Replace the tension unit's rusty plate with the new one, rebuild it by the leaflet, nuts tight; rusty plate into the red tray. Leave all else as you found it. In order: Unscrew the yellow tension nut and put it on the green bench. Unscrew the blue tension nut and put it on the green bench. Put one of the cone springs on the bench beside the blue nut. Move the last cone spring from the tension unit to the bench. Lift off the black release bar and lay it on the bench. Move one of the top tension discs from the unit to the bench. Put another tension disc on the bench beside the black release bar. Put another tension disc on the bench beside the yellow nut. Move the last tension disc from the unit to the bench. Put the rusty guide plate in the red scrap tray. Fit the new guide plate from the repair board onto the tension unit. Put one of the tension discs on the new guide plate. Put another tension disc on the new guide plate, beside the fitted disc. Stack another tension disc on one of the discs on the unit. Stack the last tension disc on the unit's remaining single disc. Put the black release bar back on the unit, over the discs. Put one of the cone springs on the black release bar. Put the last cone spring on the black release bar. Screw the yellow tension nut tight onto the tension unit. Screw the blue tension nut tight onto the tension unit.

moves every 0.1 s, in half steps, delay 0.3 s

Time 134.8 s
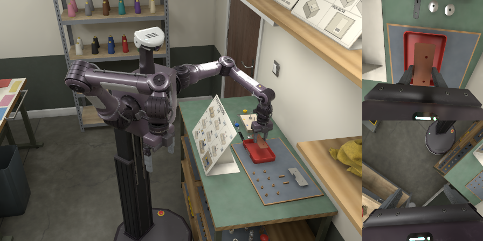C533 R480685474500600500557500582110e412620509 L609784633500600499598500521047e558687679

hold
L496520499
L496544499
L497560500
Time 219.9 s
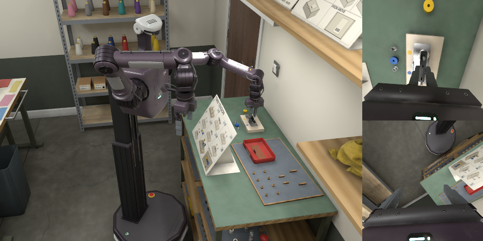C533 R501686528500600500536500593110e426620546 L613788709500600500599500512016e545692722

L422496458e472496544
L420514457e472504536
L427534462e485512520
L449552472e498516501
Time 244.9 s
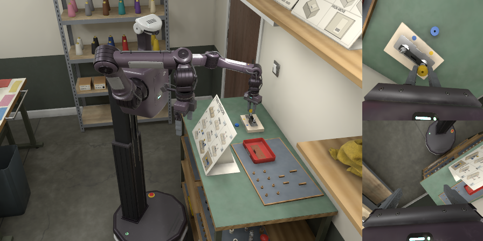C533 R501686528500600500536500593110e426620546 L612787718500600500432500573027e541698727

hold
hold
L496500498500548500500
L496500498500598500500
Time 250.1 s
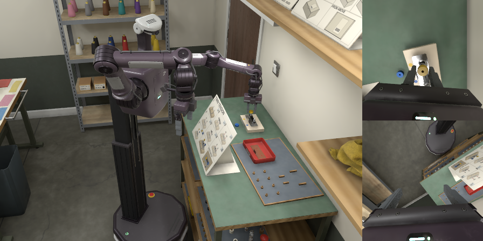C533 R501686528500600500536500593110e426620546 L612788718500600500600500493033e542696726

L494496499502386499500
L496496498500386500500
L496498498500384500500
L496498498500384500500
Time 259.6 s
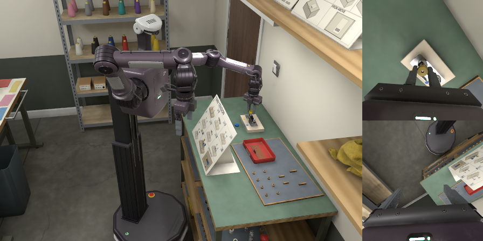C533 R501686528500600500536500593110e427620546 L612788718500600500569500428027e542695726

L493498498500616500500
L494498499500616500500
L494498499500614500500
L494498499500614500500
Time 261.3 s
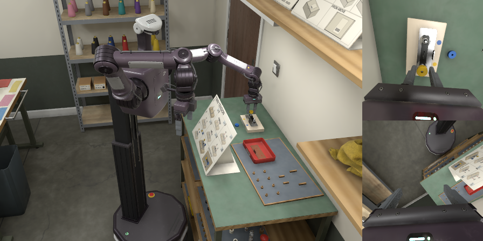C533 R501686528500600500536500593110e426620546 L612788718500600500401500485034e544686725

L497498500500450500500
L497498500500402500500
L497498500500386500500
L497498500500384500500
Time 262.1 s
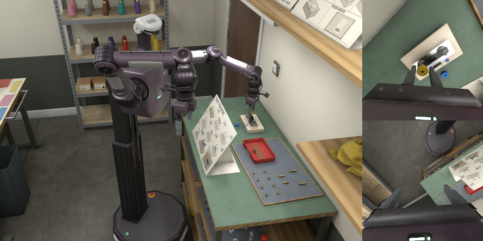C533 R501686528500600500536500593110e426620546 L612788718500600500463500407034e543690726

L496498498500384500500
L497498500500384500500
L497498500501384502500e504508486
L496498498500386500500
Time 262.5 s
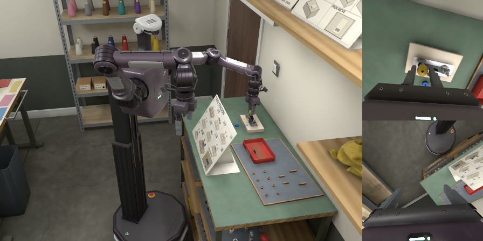C533 R501686528500600500536500593110e426620546 L612788718500600500538500407034e542693726

L496496498500386500500
L494496499500384500500
L496498498500384500500
L497498500500384500500
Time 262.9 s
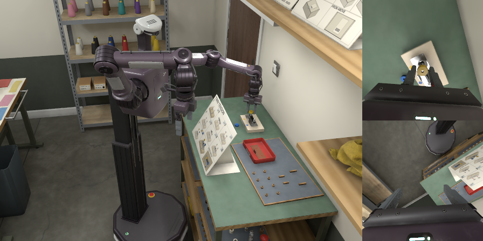C533 R501686528500600500536500593110e427620546 L612788718500600500598500481034e542696726

L497498500500384500500
L496498498500384500500
L496498498500384500500
L496498498500386500500
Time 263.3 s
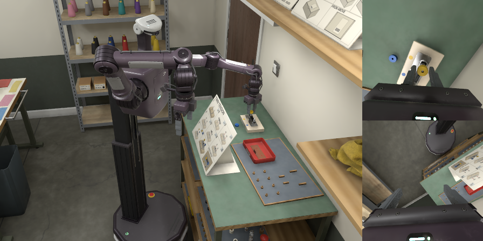C533 R501686528500600500536500593110e427620546 L612788718500600500577500564034e541699726

L496498498500386500500
L494498499500384500500
L494498499500384500500
L497496500500394500488e505502488
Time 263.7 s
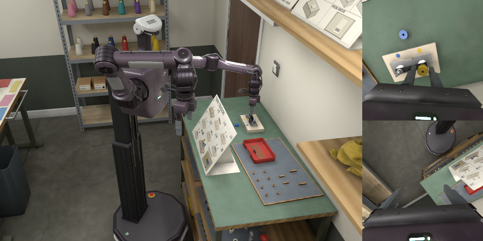C533 R501686528500600500536500593110e427620546 L612788718500600500499500600034e541702726

L497498500500434500500
L497498500500476500500
L496498498
hold
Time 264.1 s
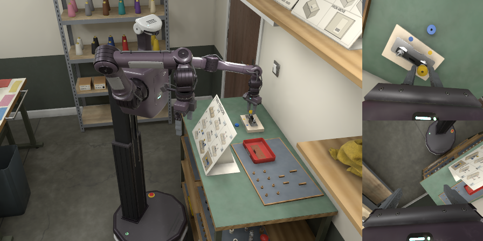C533 R501685528500600500536500593110e427620546 L612788718500600500435500576034e541703725

hold
L496496498500508500494
L496496498500550500500
L496496498500594500500
L496496498500612500500
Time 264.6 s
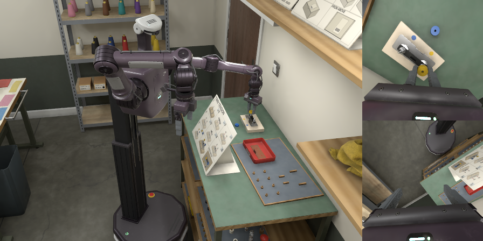C533 R501686528500600500536500593110e427620546 L612788718500600500432500573026e541703725

L496496498499614498500
L496496498499616498500
L496496498500616500500
L496496498500616500500
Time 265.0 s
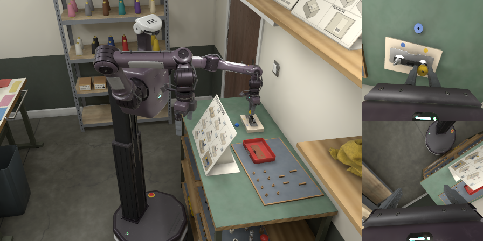C533 R501686528500600500536500593110e427620546 L612788718500600500484500599026e541702725

L496496498500616500500
L496496498500616500500e511484491
L496496498500616500500
L496496498500614500500
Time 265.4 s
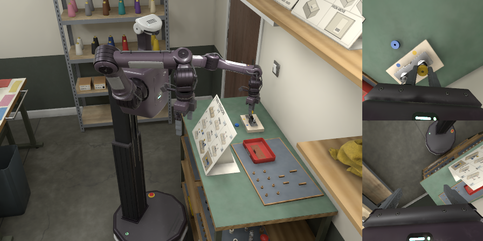C533 R501686528500600500536500593110e426620546 L612788718500600500574500567026e541699726

L496496498500614500500
L496496498500616500500
L496496498500616500500
L496496498500616500500
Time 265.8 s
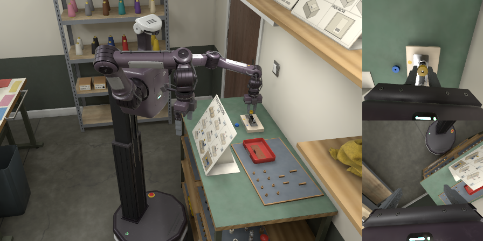C533 R501686528500600500536500593110e427620546 L612788718500600500599500486026e542696726

L496496498500616500500
L496496498500616500500
L496498498500614500500
L496498498500616500500e508482488
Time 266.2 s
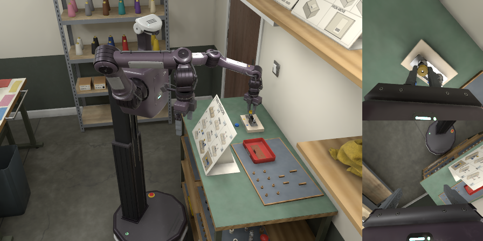C533 R501686528500600500536500593110e427620546 L612788718500600500551500414026e542694726

L496498498500616500500
L496498498500616500500
L496498498500616500500
L496498498500614500500
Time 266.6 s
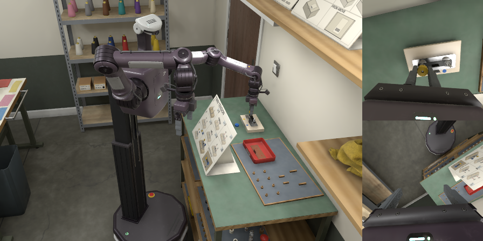C533 R501685528500600500536500593110e426620546 L612789718500600500477500403026e543691725

L496498498500606500510
L496498498500568500507
hold
hold
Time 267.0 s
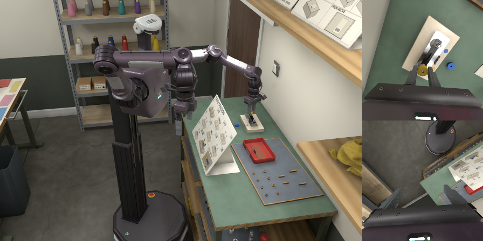C533 R501686528500600500536500593110e426620546 L612789718500600500410500456026e544687725

hold
hold
L496496501500500500500
hold
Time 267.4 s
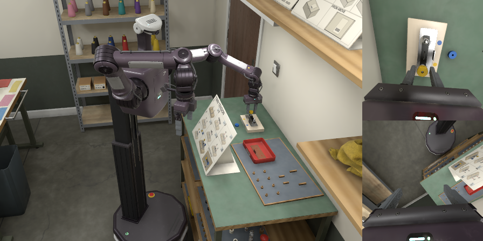C533 R501686528500600500536500593110e426620546 L612789718500600500401500484036e544686725

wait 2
L497498500
L497498500500492500500
L497498500500450500500
L497498500500406500500
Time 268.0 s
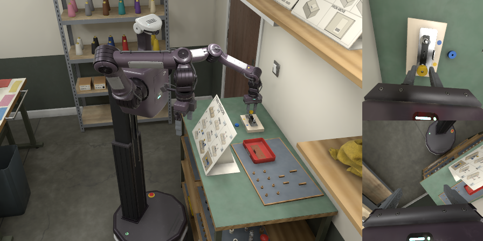C533 R501686528500600500536500593110e426620546 L612788718500600500401500484033e544686725

L496498501500388500500
L497498500502386499500
L497498500502386499500
L496498498500384500500
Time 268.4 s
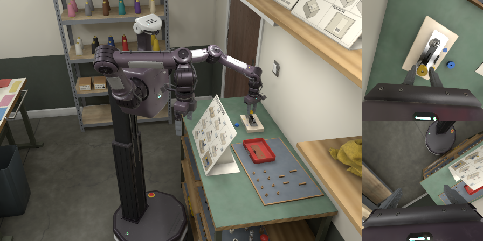C533 R501686528500600500536500593110e426620546 L612788718500600500427500432033e543689725

L496498498500384500500
L496498498500384500500
L497498500500384500500
L497498500500386500500
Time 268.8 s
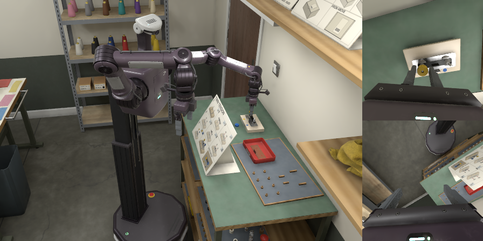C533 R501686528500600500536500593110e426620546 L612789718500600500506500400033e543692726

L496498498500386500500
L496496498502384499500e503506495
L494496499500384500500
L497496500500384500500
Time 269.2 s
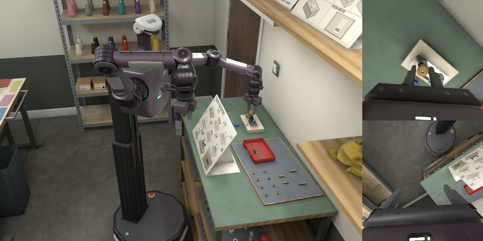C533 R501686528500600500536500593110e426620546 L612789718500600500574500433033e542695726

L496498501500384500500
L496498498500386500500
L496498498500386500500
L496498498500384500500
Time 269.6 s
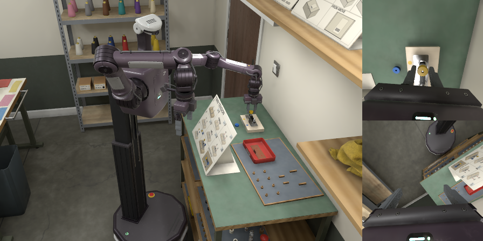C533 R501686528500600500536500593110e426620546 L612788718500600500597500526033e542698726

L494498499500384500500
L496498498500384500500
L497498500500386500500
L496498498500386500500
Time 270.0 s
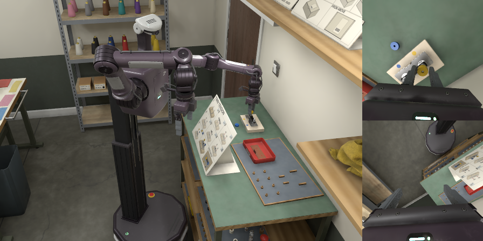C533 R501686528500600500536500593110e426620546 L612788718500600500551500586033e541700726

L496498498500384500500
L496498498500392500479
L496498498500434500500
L497498500500478500500
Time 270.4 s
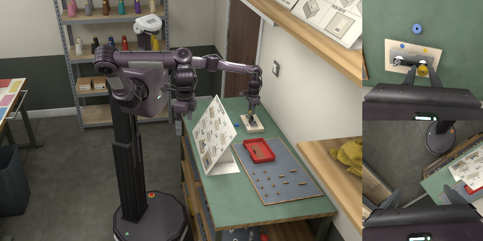C533 R501686528500600500536500593110e426620546 L612788718500600500467500594033e541702725

hold
hold
L496496498
hold
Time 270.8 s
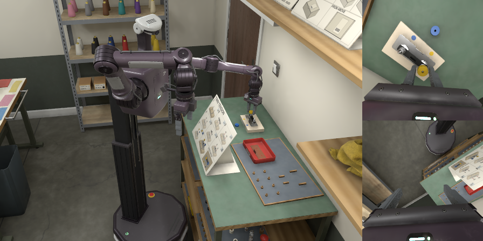C533 R501686528500600500536500593110e426620546 L612789718499600500432500573027e541704724

hold
hold
L496496498499542498500
L496496498499586498500
L496496498500602500500e505482496
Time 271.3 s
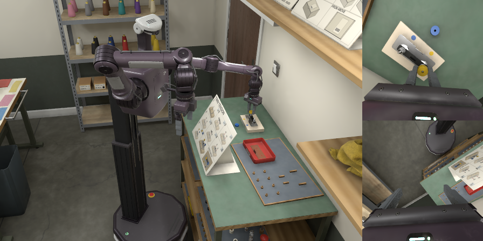C533 R501686528500600500536500593110e426620546 L612789718499600500432500573026e541704724

L496496498500602500500
L496496498500602500500
L496496498500598500500
L496496498500572500500
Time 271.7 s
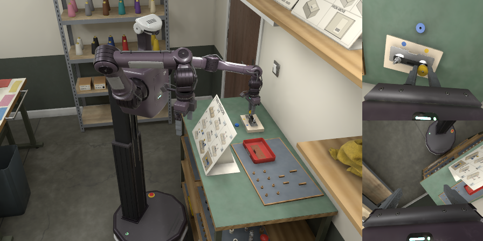C533 R501686528500600500536500593110e426620546 L612789718500600500477500597026e541702725

L496496498500546500500
L496496498500536500500
L496496498500534500500
L496496498500534500500
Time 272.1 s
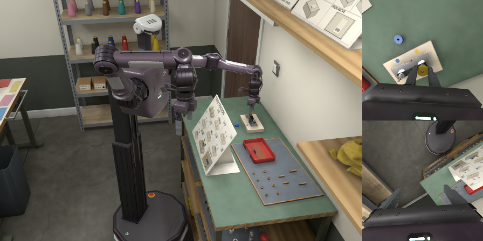C533 R501686528500600500536500593110e426620546 L612789718500600500547500588026e541700725

L496496498500538500500
L496496498500562500500
L496496498500584500500
L496496498500572500500
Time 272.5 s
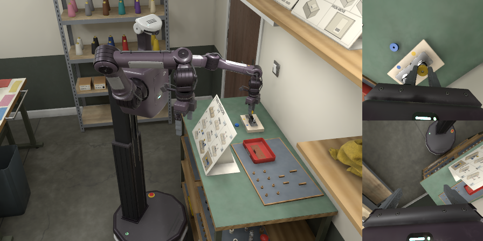C533 R501686528500600500536500593110e426620546 L612789718500600500567500575026e542699725

L496496498500548500500
L496496498500536500500
L496496498500532500500
L496496498500532500500
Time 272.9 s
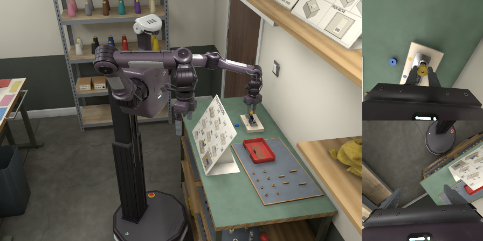C533 R501686528500600500536500593110e426620546 L612789718500600501596500528026e542698726

L496496498500538500500
L496496498498564501500
L496496498498588501500
L496498498500600500500
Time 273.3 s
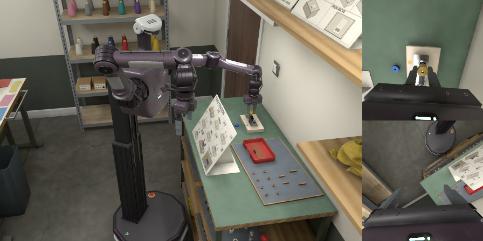C533 R501686528500600500536500593110e426620546 L612789718500600501600500506026e542697726

L496498498500602500500
L496498498500602500500
L496498498500598500500e508484491
L496498498500574500500
